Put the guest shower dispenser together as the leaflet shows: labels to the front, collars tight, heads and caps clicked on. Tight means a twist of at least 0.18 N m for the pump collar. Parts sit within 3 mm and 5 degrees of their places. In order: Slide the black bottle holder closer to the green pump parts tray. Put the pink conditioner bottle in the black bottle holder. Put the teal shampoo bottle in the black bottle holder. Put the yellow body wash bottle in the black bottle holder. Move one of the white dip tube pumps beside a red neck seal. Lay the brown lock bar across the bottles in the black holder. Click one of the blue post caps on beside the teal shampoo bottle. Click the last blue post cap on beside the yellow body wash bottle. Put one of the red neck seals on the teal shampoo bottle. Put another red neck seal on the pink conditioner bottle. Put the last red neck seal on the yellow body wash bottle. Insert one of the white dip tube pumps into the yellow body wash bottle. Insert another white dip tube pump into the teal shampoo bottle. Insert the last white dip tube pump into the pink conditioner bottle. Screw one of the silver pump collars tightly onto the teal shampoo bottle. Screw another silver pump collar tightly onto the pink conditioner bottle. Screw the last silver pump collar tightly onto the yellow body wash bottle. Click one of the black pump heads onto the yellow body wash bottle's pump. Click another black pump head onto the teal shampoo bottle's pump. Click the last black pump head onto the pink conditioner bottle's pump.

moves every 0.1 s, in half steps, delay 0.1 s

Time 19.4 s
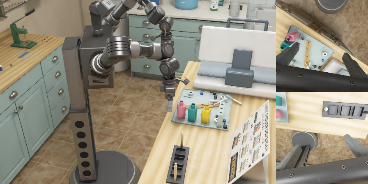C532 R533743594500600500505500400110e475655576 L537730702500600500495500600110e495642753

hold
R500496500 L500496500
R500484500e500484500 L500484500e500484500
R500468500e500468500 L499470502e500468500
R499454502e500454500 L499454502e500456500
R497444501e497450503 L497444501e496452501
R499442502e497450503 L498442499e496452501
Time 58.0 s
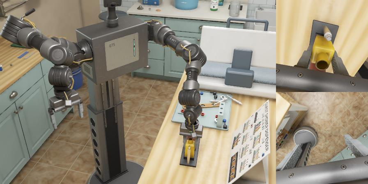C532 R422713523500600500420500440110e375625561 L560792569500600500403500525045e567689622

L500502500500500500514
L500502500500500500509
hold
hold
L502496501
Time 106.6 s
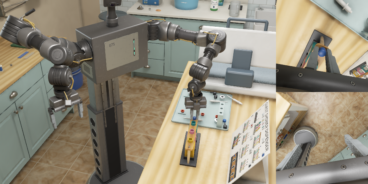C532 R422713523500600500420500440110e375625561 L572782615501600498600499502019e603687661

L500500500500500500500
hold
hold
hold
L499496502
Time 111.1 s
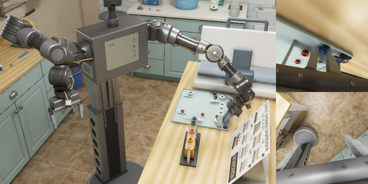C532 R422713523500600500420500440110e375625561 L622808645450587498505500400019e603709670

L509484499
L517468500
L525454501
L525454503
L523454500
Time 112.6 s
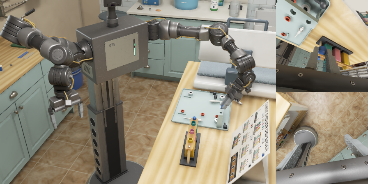C532 R422712523500600500420500440110e375625561 L606765617451587493514500401019e606680670

L416488397499492502500
L413496394499494502500
L411500393500494500500
L411502393500492500500
L411506393498492499500
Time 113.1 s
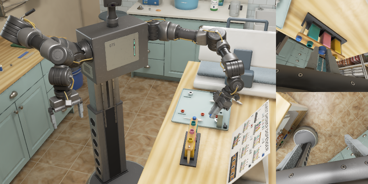C532 R422713523500600500420500440110e375625561 L585764591451587491520501402019e599683655

L414512397498492499500
L414520397498492499500
L414528397500492500500
L418532402500494500500
L436528424500496500500
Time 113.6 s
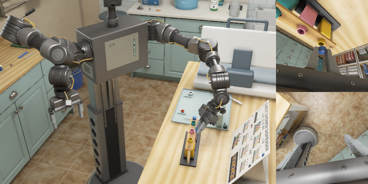C532 R422713523500600500420500440110e375625561 L561770564452587488526501403019e582690633

L459520449498496499500
L479512471
L488508485
L496502494
L499500497
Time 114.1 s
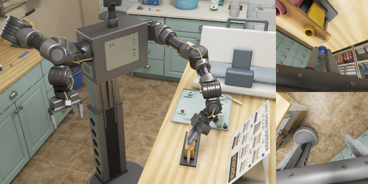C532 R422712523500600500420500440110e375625561 L557773558452587487527500404019e572693626

hold
hold
hold
L502516501
L502534501
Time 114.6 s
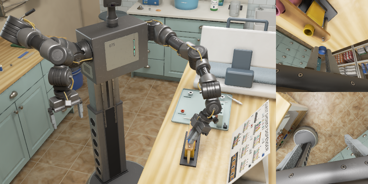C532 R422713523500600500420500440110e375625561 L557773557452587487527500404019e572693625

L500540500
L500532500
L498528499
L500524500
L502518501
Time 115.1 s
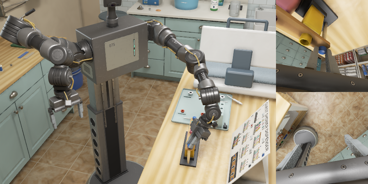C532 R422713523500600500420500440110e375625561 L556781557452587487527500404019e568698624

hold
hold
hold
L500506500
L500502500501500498515
L500500500501500498509
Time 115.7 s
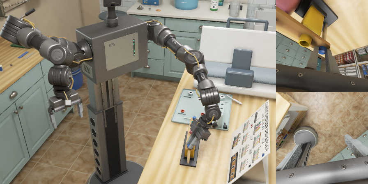C532 R422713523500600500420500440110e375625561 L556781557452587487527500404019e569698624

hold
hold
L499496502
L501482504
L506466513500500500511
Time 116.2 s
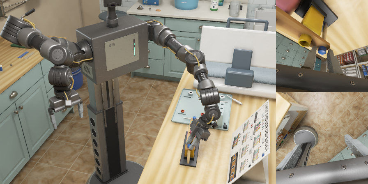C532 R422713523500600500420500440110e375625561 L556781558452587487527500404028e570697625

L515466541e572472554
L525474577
L536484611
L542486630
L544490637
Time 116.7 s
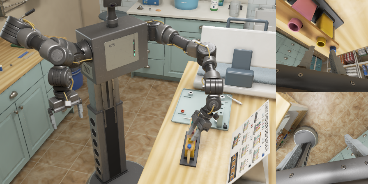C532 R422713523500600500420500440110e375625561 L563774577453587486527500404039e593694646

L542494638501502498500
L540502636502506494500
L542512636504512489500e546486608
L545524635506520483500e532484588
L547534636506524477500e526488582
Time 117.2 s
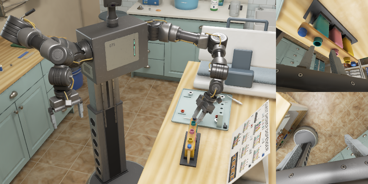C532 R422713523500600500420500440110e375625561 L572774607457590489522499403039e608692675

L547544634506528472500e518492579
L547550634505530468500
L549546630501532467500
L547548630501532467500
L546544625499530468500
